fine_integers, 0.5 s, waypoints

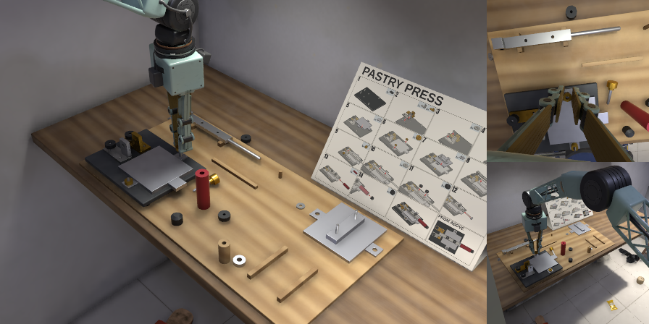R 1059 30 79, 1 0 -100, -27 -96 -1, 19. Base. Camera 382 -864 844, 56 57 -60, 71 -70 0
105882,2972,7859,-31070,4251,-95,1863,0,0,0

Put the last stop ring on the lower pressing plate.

105901,2979,6898,-31061,4251,-101,974,-1,-3,0
